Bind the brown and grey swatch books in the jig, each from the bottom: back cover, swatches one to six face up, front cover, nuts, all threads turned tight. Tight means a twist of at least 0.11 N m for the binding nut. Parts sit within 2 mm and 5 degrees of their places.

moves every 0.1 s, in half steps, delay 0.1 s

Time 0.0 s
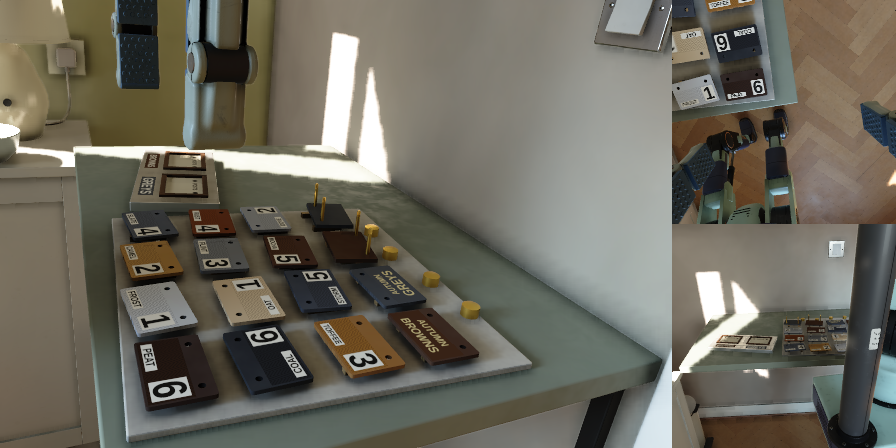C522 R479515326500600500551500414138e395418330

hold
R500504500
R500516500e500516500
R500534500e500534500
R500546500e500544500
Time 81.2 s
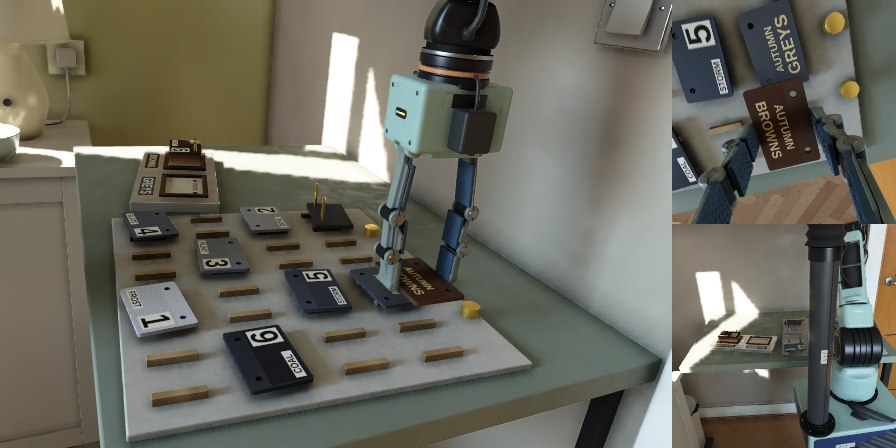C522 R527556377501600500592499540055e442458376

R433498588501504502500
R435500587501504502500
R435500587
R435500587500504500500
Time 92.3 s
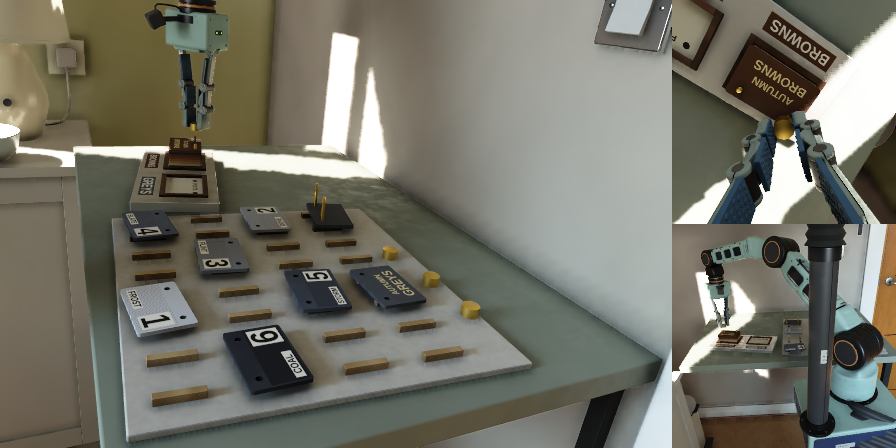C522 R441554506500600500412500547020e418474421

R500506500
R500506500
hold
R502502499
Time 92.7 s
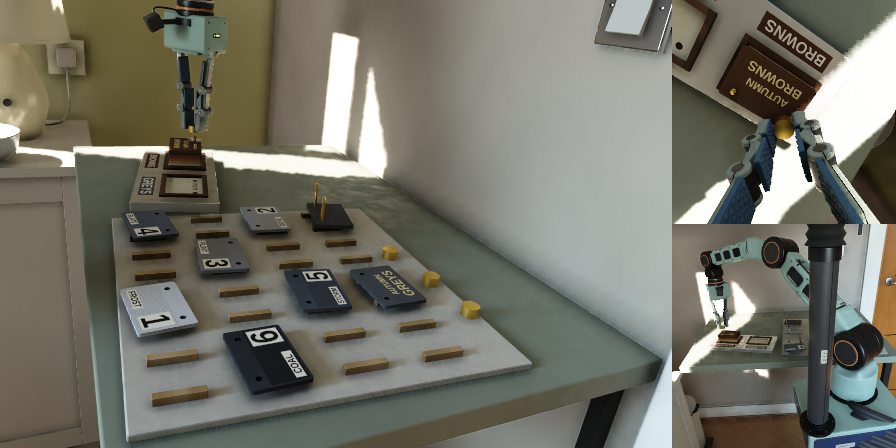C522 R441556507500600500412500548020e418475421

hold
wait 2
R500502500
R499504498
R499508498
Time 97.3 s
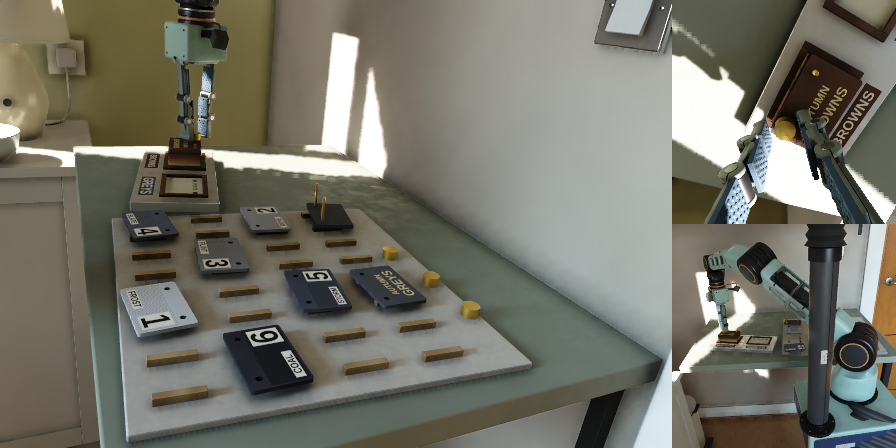C522 R441559506501600501454501411029e396479430

R500500500499380498500
R500500500499382498500
R498500501500382500500
R500498500500380500500
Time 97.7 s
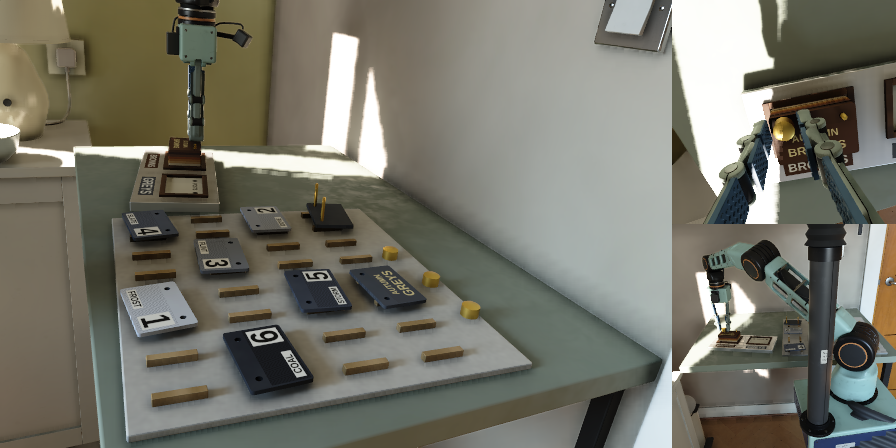C522 R441559506501600500541500409029e400478428

R500498500500380500500
R498500501500382500500
R500500500502382499500e512492492
R500500500502380499500
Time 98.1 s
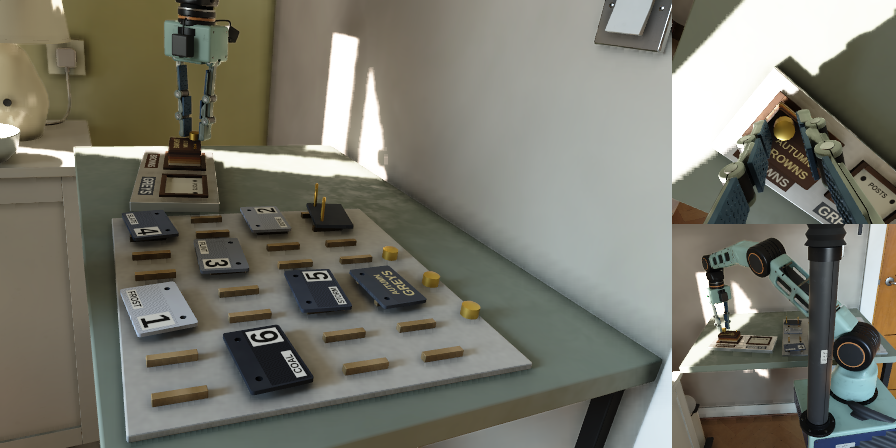C522 R441559506501600500597500475029e404476426

R497500500499380498500
R500502500499382498500
R500500500500380500500
R500500500500380500500
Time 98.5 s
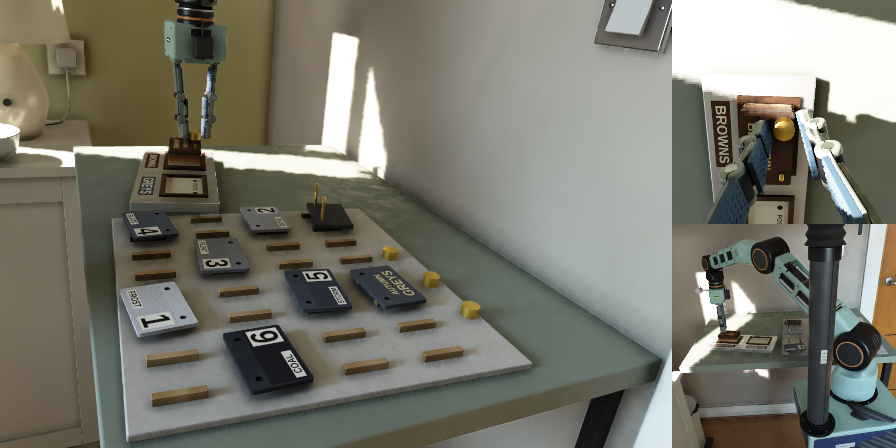C522 R441559507501600501579499561029e408475425

R500500500499382498500
R499500498499382498500e513498494
R499500498500382500500
R500500500500382500500
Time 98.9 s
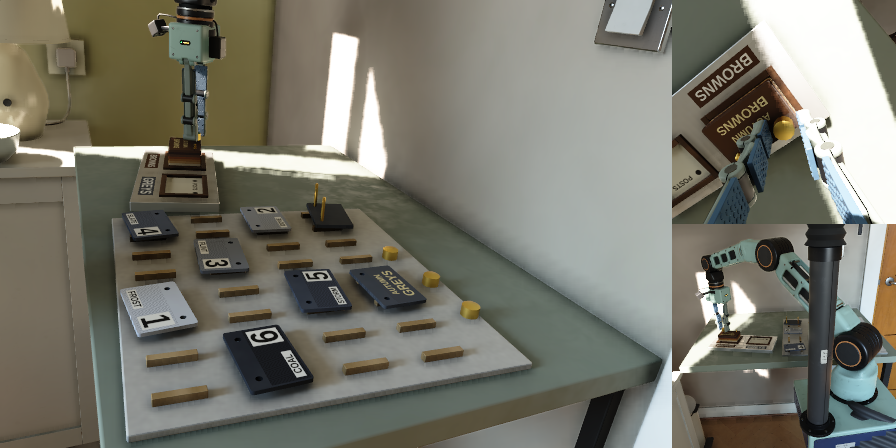C522 R441559506501600500501500600029e412474423

R500500500500382500500
R499500498499382498500
R499500498499390498485
R500500500500430500500
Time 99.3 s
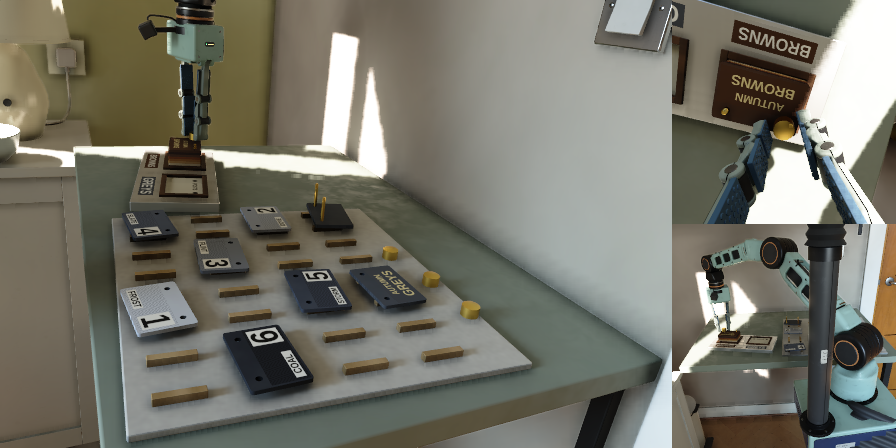C522 R441559506501600500424501565029e417474422

hold
hold
hold
R499500498500500500500
R499500498500508500494
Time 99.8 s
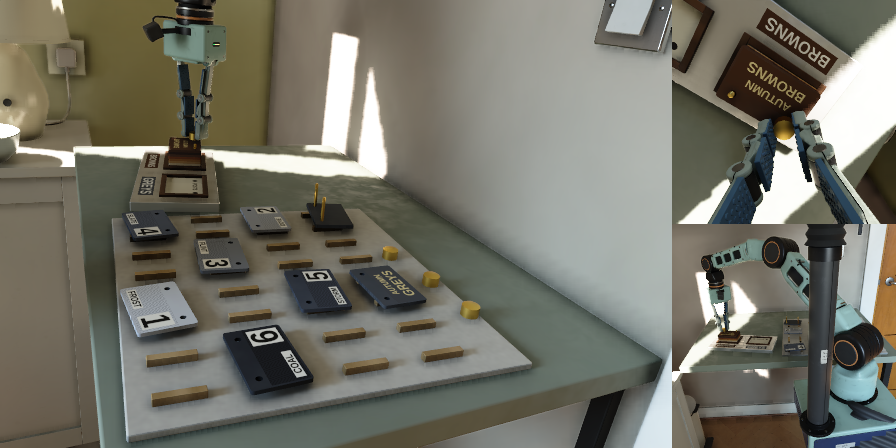C522 R441559506501600501412500548020e418475421

R500502500500550500500
R501502502501594502500e478500508
R501502502501614502500
R501502502500620500500
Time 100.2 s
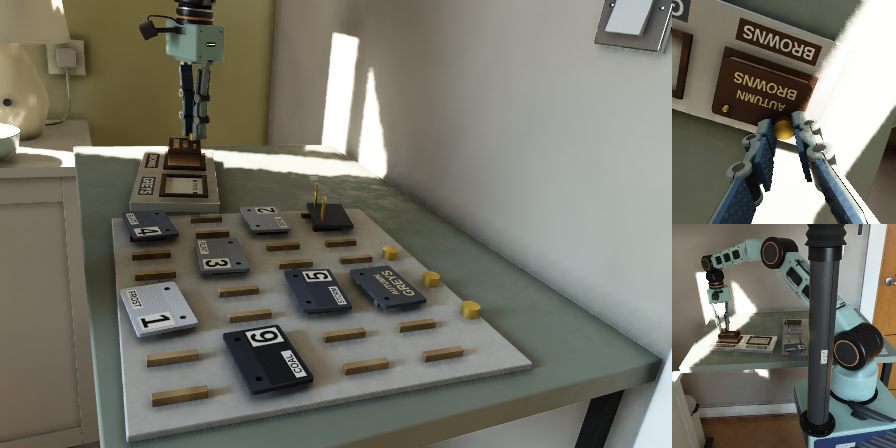C522 R441559506501600501435500576019e416474422

R501502502500620500500
R500502500500620500500
R501502502500620500500
R500502500500620500500
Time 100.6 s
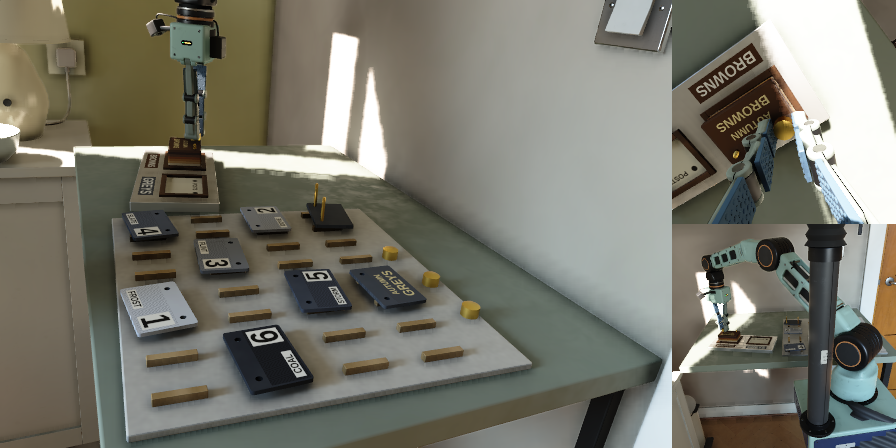C522 R441559506501600501518499598019e412474423

R500502500500618500500
R500502500501620502500e475502508
R502502499501618502500
R502502499500618500500
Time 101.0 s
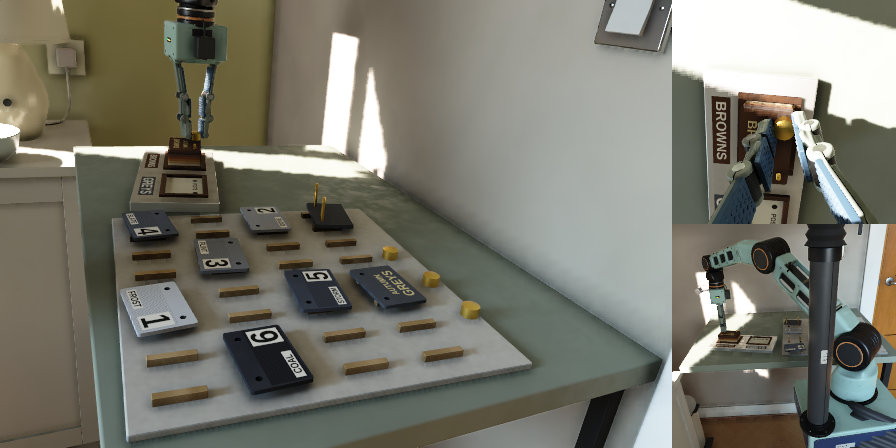C522 R441559506500600501589499546019e408475425

R502502499498620501500
R502502499498620501500
R500502500500618500500
R500502500500618500500
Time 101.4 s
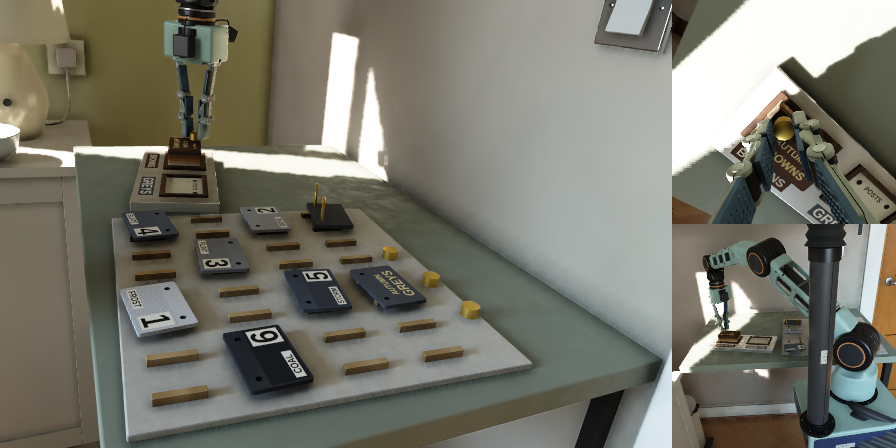C522 R441559506500600501591500459019e404476426

R502502499500618500500e478508511
R502502499500620503500
R500502500500620500500
R500502500500618500500
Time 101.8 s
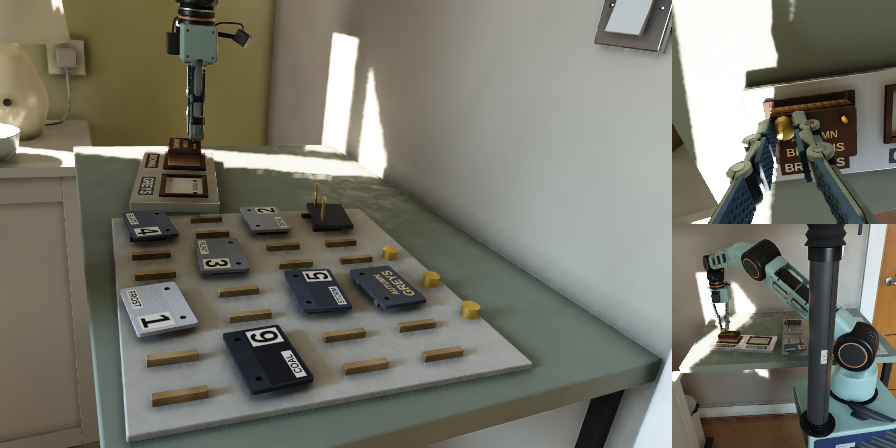C522 R441559506500600501525501403019e399477428

R500502500500620500500
R501502502500620500500e481514511
R501502502500620500500
R501502502500612500510
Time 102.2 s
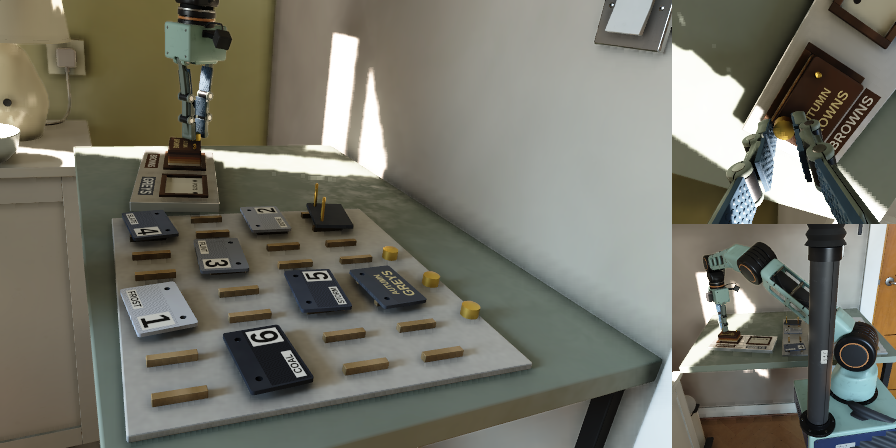C522 R441559506501600500431501427019e395480431

R501502502500568500509
R501502502500522500500
hold
hold
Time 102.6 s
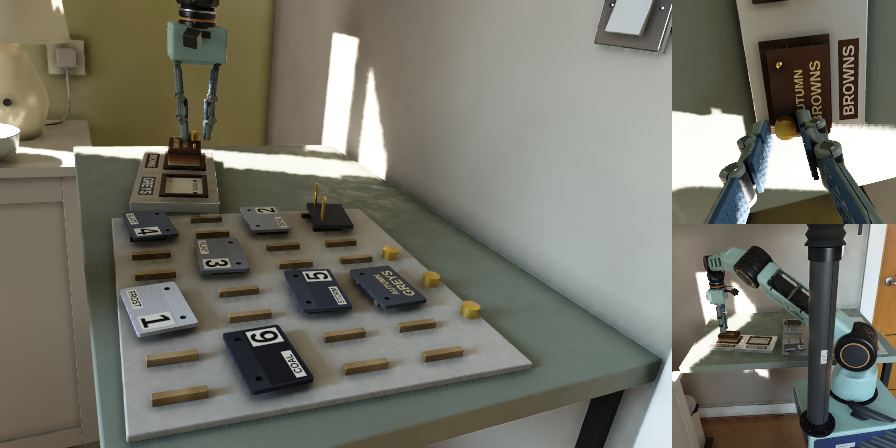C522 R441560506501600500408501462029e394481431

hold
R500500500
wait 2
R499498498500450500500
R497498497502400499500e508486494
R499498498502382499500
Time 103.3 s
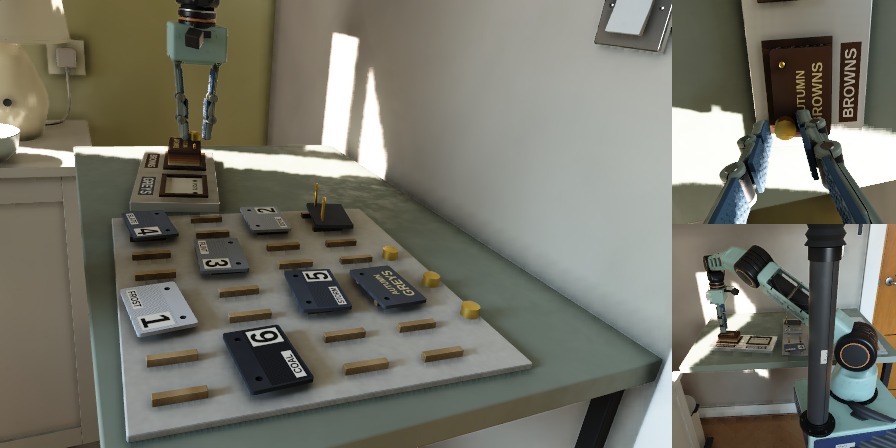C522 R441559506501600500414501449029e394481431

R499500498499382498500
R500500500499380498500
R500500500500380500500
R500500500500380500500e515492493
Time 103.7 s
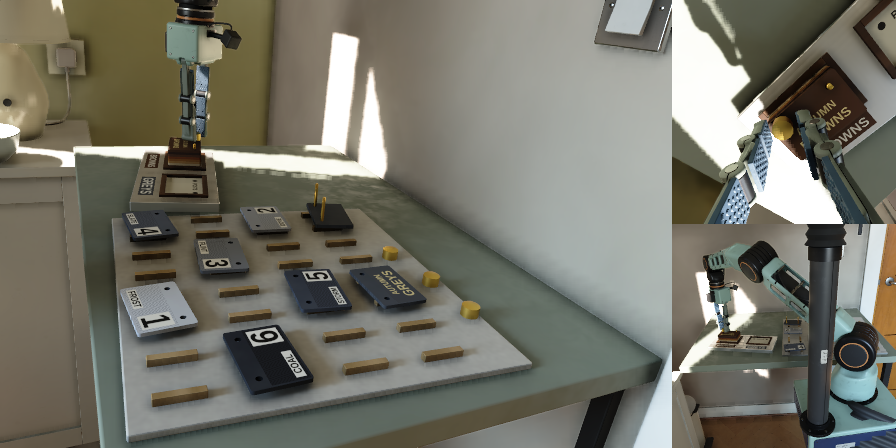C522 R441559506501600500497500400029e399477428

R500500500500382500500
R498500501500382500500
R501500502500380500500
R500500500500382500500
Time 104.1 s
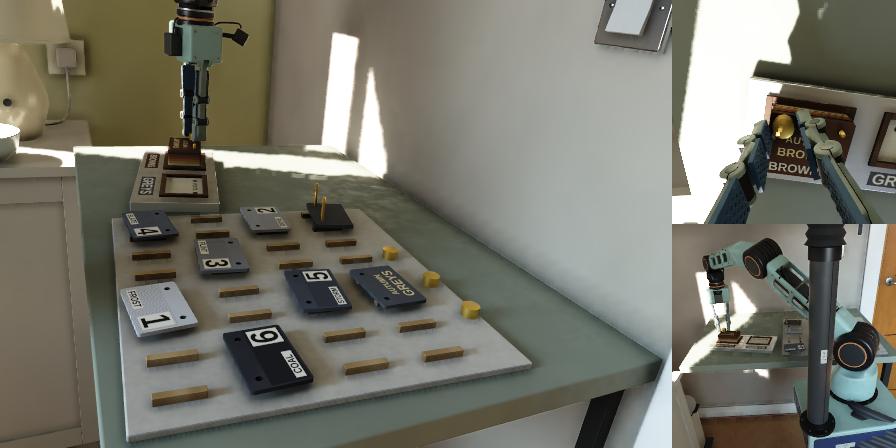C522 R441559506500600500577500436029e403476427

R500500500502382499500
R500500500502380499500
R500500500499380498500e513500497
R500500500499382498500
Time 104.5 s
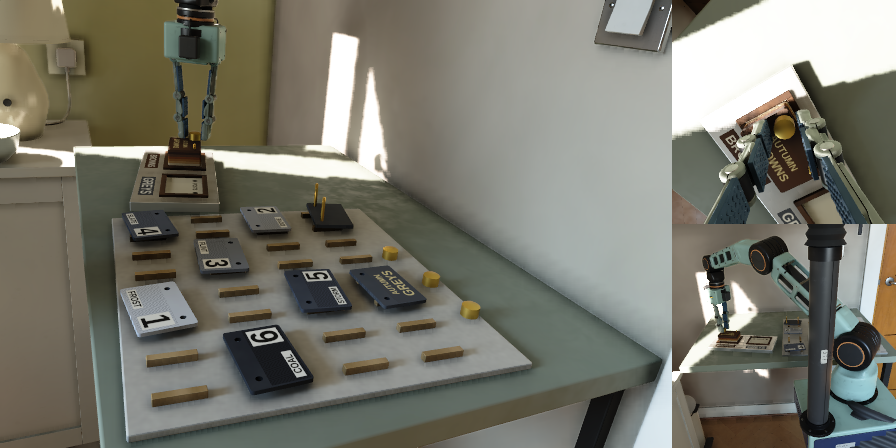C522 R441559506500600501600499509029e406474425

R498500501499382498500
R500500500500380500500
R500500500500380500500
R500500500500382500500
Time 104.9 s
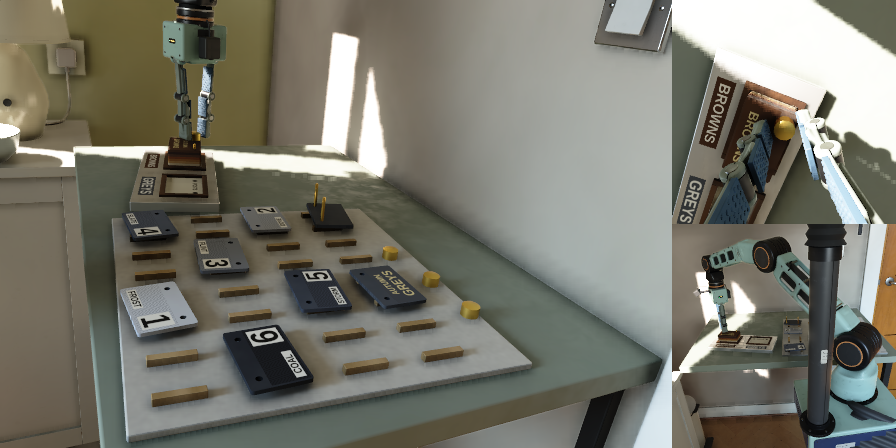C522 R441559506501600500545499590029e411474423

R500500500499384498500
R500500500499384498500
R499500498500382500500e513498494
R499500498500382500500
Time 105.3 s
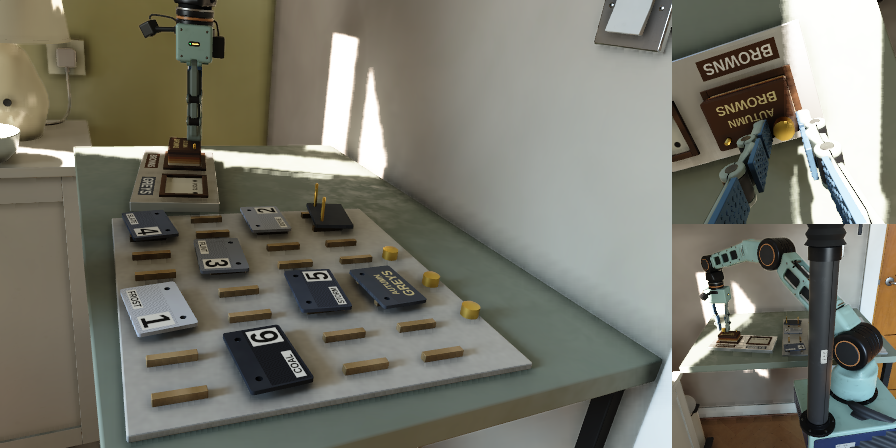C522 R441559506501600500469500595029e415475422

R499500498500390500486
R500500500500432500500
R500502500500476500500
R498500501500496500500
